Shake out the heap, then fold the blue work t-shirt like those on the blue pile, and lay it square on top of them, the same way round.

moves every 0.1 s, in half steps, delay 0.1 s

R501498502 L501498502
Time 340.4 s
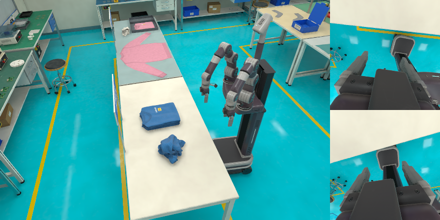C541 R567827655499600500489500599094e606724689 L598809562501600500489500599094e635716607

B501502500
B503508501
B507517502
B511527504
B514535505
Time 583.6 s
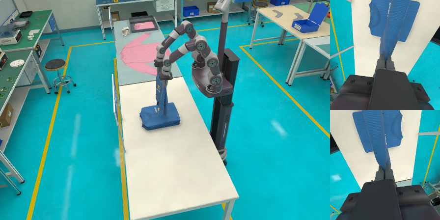C541 R468777685486599497404486476008e530687713 L480778632486599496596514523008e549686635

hold
R486498498499500502500 L486498498499500502500
R469498493 L469498493501500504500
R449502490499500504500 L449500490501500504500
R435502488496500505500 L437502487500500506500
R431502487496500507500 L433502486500502506500
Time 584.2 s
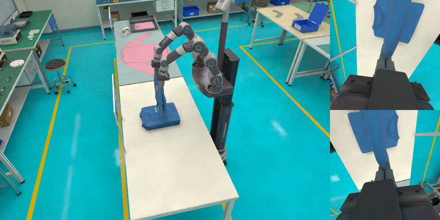C541 R460778683484599496404484476008e525689711 L472778630484599497596516524008e544688634

R435502486496500507500 L435500486500502506500
R439502487498500508500 L439500489500500508500
R439500489498500508500 L441500488500500508500
R441502488496500507500 L443502489502500509500
R441502488496500507500 L441502488502500509500
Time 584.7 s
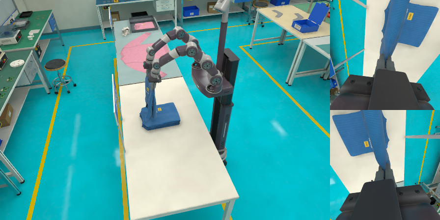C541 R442779680480598493405479477008e514696708 L455779627479598497595521523008e533695633

R443504489498500508500 L443502489500500508500
R445504489498500508500 L445502489500500508500
R451506491496498507500 L451504491500500508500
R455508490496498507500 L455508490500500508500
R459512491498500508500 L459514491
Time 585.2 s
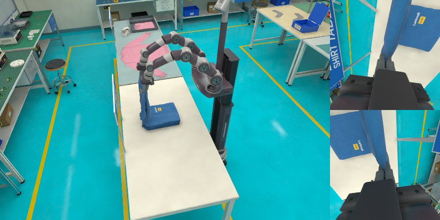C541 R427781677475596490406473477008e504705706 L440781624473596498594527523008e523704631

R463516492 L463518490500500506500
R465522490498500506500 L467520491500500508500
R471524492498500506500 L471522492
R481522495498500506500 L478522496498502506500
R488522497498500506500 L488522499498502506500
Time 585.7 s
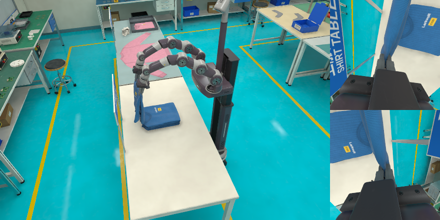C541 R417786674471595490408469477008e497714704 L430787621469595498592530523008e516713629

R496524499 L496522499
R502524501499500504500 L502522501499500504500
R506524502499500504500 L504524501
R508522502499500504500 L508524502499500504500
R514520504 L514520502
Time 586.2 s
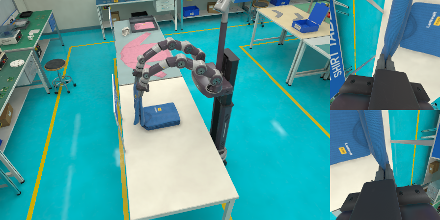C541 R416793674468594489409466477008e496716703 L429794621466594497592533522008e514716629

R523518506499500504500 L522518504501500504500
R529516508 L529518506
R533514509499500504500 L533514507
R535514508 L535514510499500502500
R537514508498500501500 L537514510
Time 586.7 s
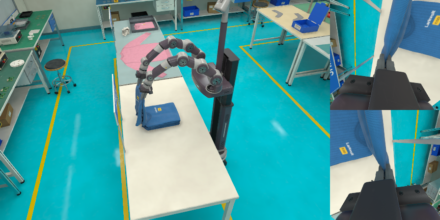C541 R422799676466593488410464477008e499713704 L435799623464593497591536522008e517712630

R539514511 L537514508499500502500
R539514511499500502500 L539514509501500504500
R539514511499500504500 L539514509
R539514511499500504500 L537514508501500504500
R537514510498500506500 L535516508500502506500
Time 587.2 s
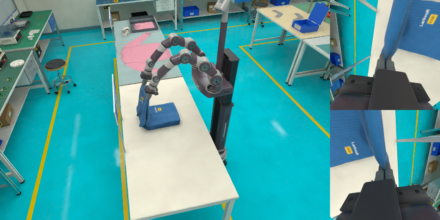C541 R431803678464592486410462478008e503708705 L444804625462592497590538523008e521707631

R535514508498500506500 L535516508498502506500
R529512508 L531514507499500504500
R523508506499500502500 L523508506
R514504504 L514504504
hold
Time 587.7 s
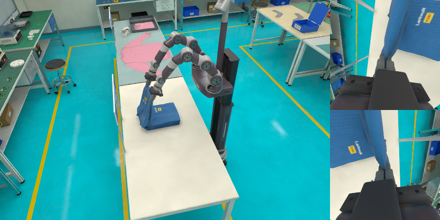C541 R439807680461591485412458478008e507706706 L452807627458591497588541522008e525705632

hold
hold
L502496501499500502500
R502496501499500502500
hold
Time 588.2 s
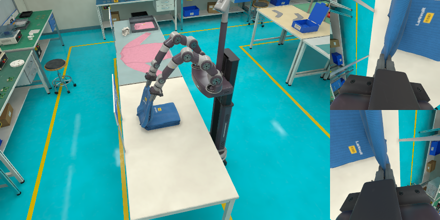C541 R439807680461591485412459478008e507706706 L452807627458591497588542522008e525705632

hold
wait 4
R504498501 L504500501
R512502503 L512504501
R521510506498500501500 L522510504501500502500
R533518509497500503500 L531518507501502504500
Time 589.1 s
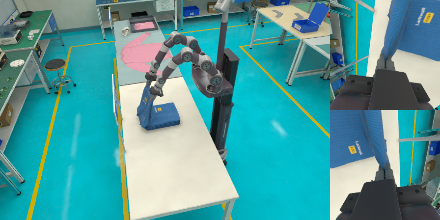C541 R439807680461591485412458478008e508705706 L452808627458591497588542522008e525705632

R541522511498500506500 L539522511500502506500
R542524512498498506500 L542526512
R543526510 L541526509501500504500
R539528509499500504500 L539528509500500506500
R539528511498500506500 L539528509500500506500
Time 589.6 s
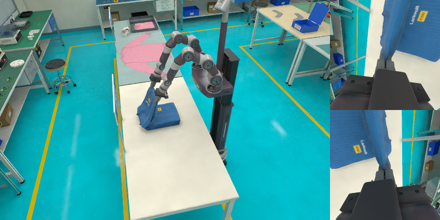C541 R449813682458589483414455478008e510705707 L462814629454589498587545521008e527705633

R539528511498500506500 L539530509500502506500
R539530509496500505500 L537530508500502506500
R539532511496498507500 L537532510500502506500
R537532510496498507500 L537532510500502506500
R537532510498500508500 L537532508500500506500
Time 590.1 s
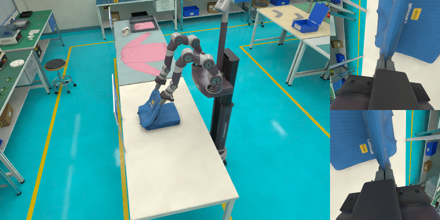C541 R458822684453586480416450479008e510708706 L471823632449586499584550521008e526708633

R537532510498500506500 L535532508500500508500e482528503
R537532510496498505500 L535534508500502508500e479530502
R537532510496498507500 L535534508500502506500
R535532510498500508500 L535534508502502507500
R533532509498500508500 L535534508502502509500
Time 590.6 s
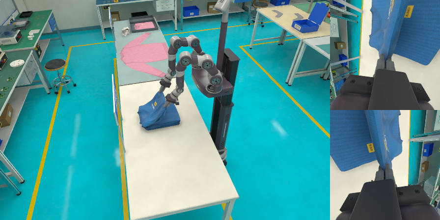C541 R467831687449583477419445480008e507715704 L480832634444583500581555520008e522715635

R535534510496498507500 L535536508500502508500
R533534509496498507500 L533536507500502508500
R533536509496498507500 L531536508500502508500
R533536509496498507500 L531536508502502509500
R533536509498498508500 L531536507501502511500
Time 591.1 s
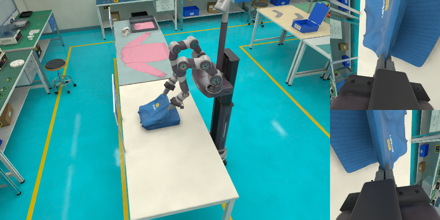C541 R476841689444579474423439481008e504727702 L489842636439579501578560519008e518727636

R533534509498498508500 L534536505500502508500
R527530507496500507500 L528530505500500506500
R519522505496500505500 L519522505500500506500
R512510503 L512510503
R506502502 L506502500
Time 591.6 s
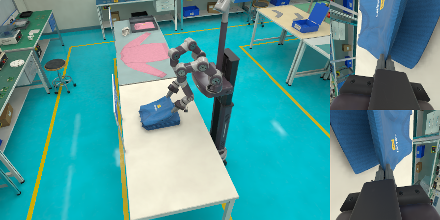C541 R482849690440574471427434482008e503740700 L495850638433574502574565518008e516741638

hold
hold
hold
hold
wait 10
R508506502499500502500 L508506502499500502500
